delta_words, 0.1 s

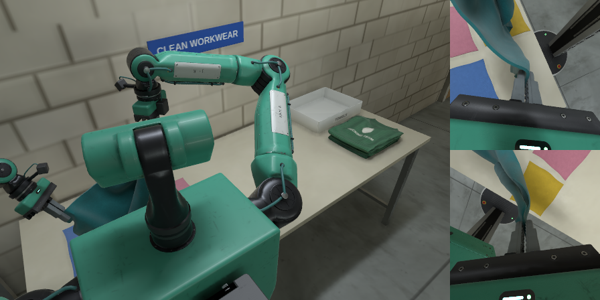R -222 445 715, -2 100 -1, 25 2 97, 5. L -510 639 595, 58 82 -1, 4 -4 -100, 3. Base. Camera 1025, -3 58 81, 100 5 0

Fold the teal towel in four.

R right 16 down 25 away 12 tipaway 0 close 3 L left 3 up 17 near 18 ccw 6 tipleft 6 close 2
